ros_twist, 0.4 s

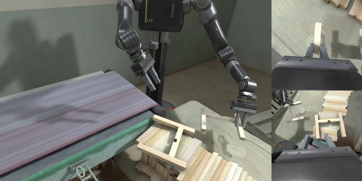R 698 19 413, 13 56 -82, 97 -26 -2, 52. L 563 481 139, 56 -8 -83, -14 -99 0, 21. Camera 1355 38 797, -83 -12 -54, -16 99 2

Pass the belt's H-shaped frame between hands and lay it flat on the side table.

right_twist: {linear: {x: 0.001, y: 0.000, z: -0.089}, angular: {x: 0.00, y: 0.00, z: 0.00}}
right_gripper: {position: 0.052}
left_twist: {linear: {x: -0.001, y: -0.001, z: -0.092}, angular: {x: 0.00, y: 0.00, z: 0.00}}
left_gripper: {position: 0.000}
